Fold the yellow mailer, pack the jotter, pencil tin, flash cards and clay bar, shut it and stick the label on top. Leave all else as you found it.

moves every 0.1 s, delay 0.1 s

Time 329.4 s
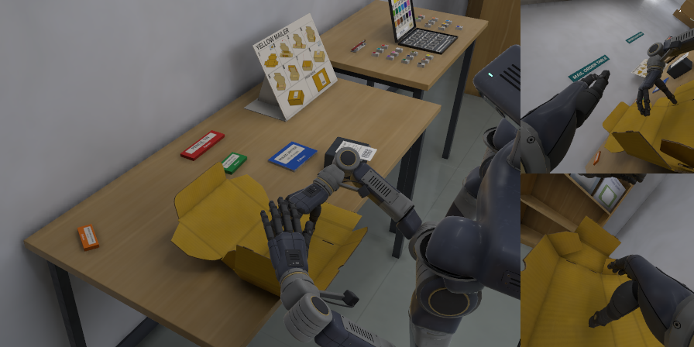C535 R524742534467590471432457441096t515488623i521606624m504606626r488607622l473601604e611744531 L514711486473561575498577437030t560399575i526358599m504349604r483358600l460378587e580751431

Lt489527514i490568529m500587509r503567517l505538518
Lt477539508i494579516m502595472r506596486l514574501
Lt466544495i500559502m503561452r507578452l515573471
Lm502521465r504535455l504541458
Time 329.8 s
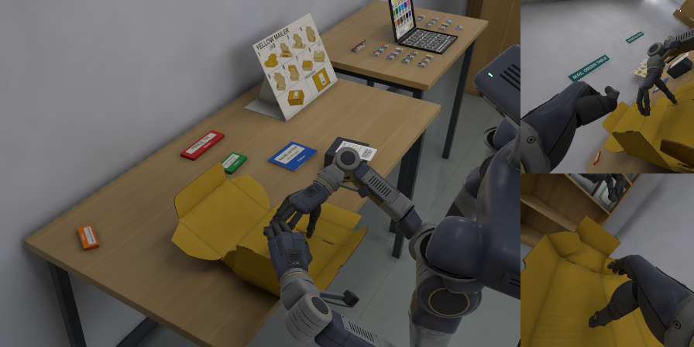C535 R524742534467590471432457441096t515488623i521606624m504606626r488607622l473601604e611744531 L514711486473561575498577437000t542430589i516434628m505447601r488444605l473438599e580751431

Lt485517493i501509498l505510471
Lt495503497i500502499m500502494r500501493
R502498500t500508502i500497501m500497500r500497500l499496502 L501499500t498502499i500502499r500499495l502500496
R503489503t500517501i500489501m500489499r500488500l500489505 L500499504495497496500m500500497
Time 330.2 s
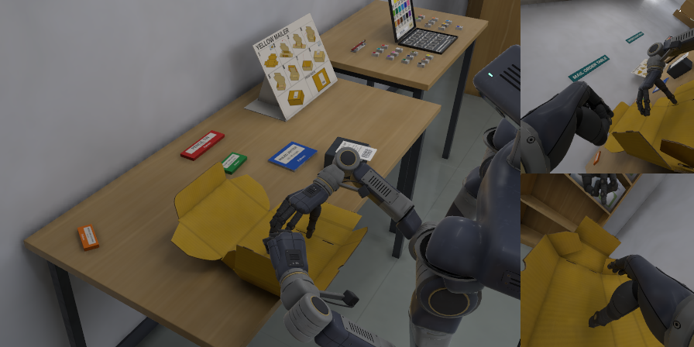C535 R524742534467590471432457441096t515488623i521606624m504606626r488607622l473601604e611744531 L514711486473561575498577437000t522455580i517452625m506457576r490461569l477461561e580751431

R505478506i500489501m500489500r500488500l500488505 L499500508489493492500i500499500
R506473507t499511500i500488500m500488500r500488500l500488502 L499500510487491491500t499500500i500498501
R506473508t499512500i500489500m500488500r500488500l500488501 L499500510487491491500i500498501
R510479507499502501500t500514500i500489500m500488500r500488500l500490499 L499500510487491491500e473496505
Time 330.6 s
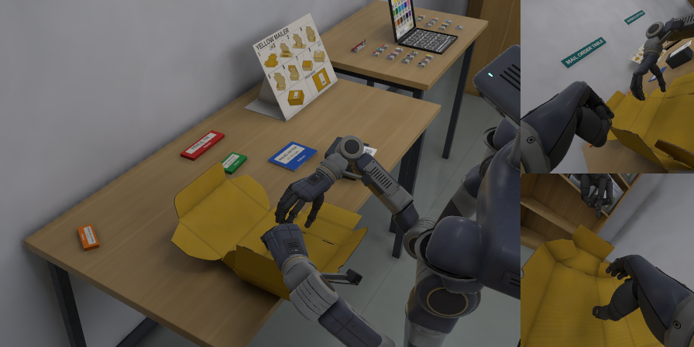C535 R526732537467590471432456441070t515506624i521591626m504592625r488592622l473584610e608743533 L513711490474574561514566426000t521456580i518453624m506456575r490460566l478461559e575750432

R515487505497504501500t500513500i500489500m500488500r500488500l500490500 L499500510487491491500i499499500
R520496504495505500500t500510500i500489500m500488500r500488500l500491500 L498500509487491491500
R523501504494507501500t500509500i500488500m500488500r500488500l500495500 L498500510487491491500
R525505504494508501500t500498500i500495500m500495500r500494500l500501500 L498500511486490491500
